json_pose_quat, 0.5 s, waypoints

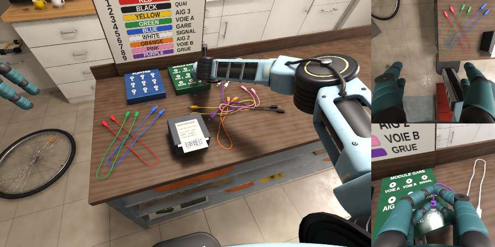R 746 -223 75, 79 -19 -58, -23 -97 0, 0, tips 19 -4 131, 19 6 131, -19 11 131, -19 -10 131. L 398 272 319, 0 0 -100, 0 -100 0, 112, tips 19 66 131, 19 -66 131, -19 -66 131, -19 66 131. Base. Head -12 52. Camera 125 -15 519, 61 -13 -78, -21 -98 0
{"right": {"position": [0.746, -0.223, 0.075], "rotation": [0.053, 0.884, -0.101, 0.454], "gripper": 0.000, "thumb": [0.019, -0.004, 0.131], "index": [0.019, 0.006, 0.131], "middle": [-0.019, 0.011, 0.131], "ring": [-0.019, -0.010, 0.131]}, "left": {"position": [0.398, 0.272, 0.319], "rotation": [0.000, 1.000, 0.000, 0.000], "gripper": 0.112, "thumb": [0.019, 0.066, 0.131], "index": [0.019, -0.066, 0.131], "middle": [-0.019, -0.066, 0.131], "ring": [-0.019, 0.066, 0.131]}, "base": [0.000, 0.000, 0.000], "head": [-0.215, 0.900]}

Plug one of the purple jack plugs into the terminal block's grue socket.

{"right": {"position": [0.750, -0.224, 0.059], "rotation": [0.053, 0.889, -0.100, 0.444], "thumb": [0.019, 0.021, 0.114], "index": [0.019, -0.029, 0.104], "middle": [-0.019, -0.024, 0.107], "ring": [-0.019, 0.024, 0.107]}, "left": {"position": [0.400, 0.272, 0.319], "rotation": [0.000, 1.000, 0.000, -0.001]}}
